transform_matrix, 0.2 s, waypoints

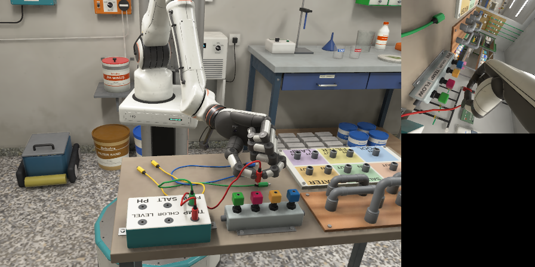R 695 373 134, 96 11 -27, -10 99 6, 0, tips 26 54 153, 26 81 156, 9 64 89, -15 61 80, -31 59 72. Base. Camera 1348 288 547, -90 -7 -43, -9 100 3
matrix: -0.276 -0.099 0.956 0.695 0.033 0.993 0.112 0.373 -0.961 0.062 -0.271 0.134; gripper: 0.000; thumb: 0.026 0.054 0.153; index: 0.026 0.081 0.156; middle: 0.009 0.064 0.089; ring: -0.015 0.061 0.080; little: -0.031 0.059 0.072
base: 0.000 0.000 0.000

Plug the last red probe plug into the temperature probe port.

matrix: -0.288 -0.098 0.953 0.697 0.047 0.992 0.116 0.373 -0.957 0.078 -0.281 0.126; gripper: 0.001; thumb: 0.026 0.067 0.147; index: 0.029 0.065 0.147; ring: -0.015 0.061 0.079; little: -0.030 0.059 0.073
